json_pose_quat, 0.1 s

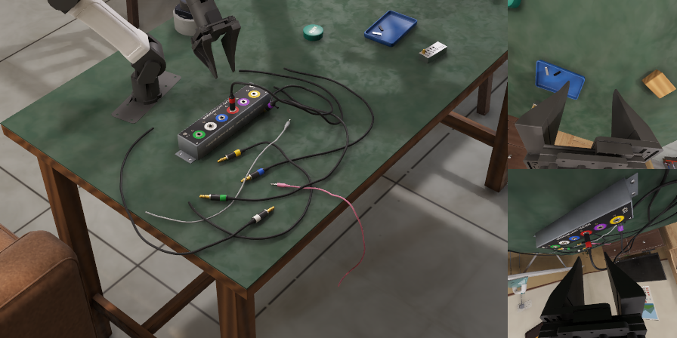R 251 -260 113, 65 -38 -65, 54 84 4, 40. L 396 295 108, 0 -7 -100, -4 100 -7, 75. Camera 1075 -1524 1229, -37 63 -69, 87 49 -3
{"right": {"position": [0.251, -0.260, 0.113], "rotation": [0.405, 0.263, 0.870, -0.098], "gripper": 0.040}, "left": {"position": [0.396, 0.295, 0.108], "rotation": [0.001, -0.021, 0.999, -0.034], "gripper": 0.075}}

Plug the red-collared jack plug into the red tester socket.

{"right": {"position": [0.249, -0.259, 0.115], "rotation": [0.403, 0.259, 0.873, -0.099]}}
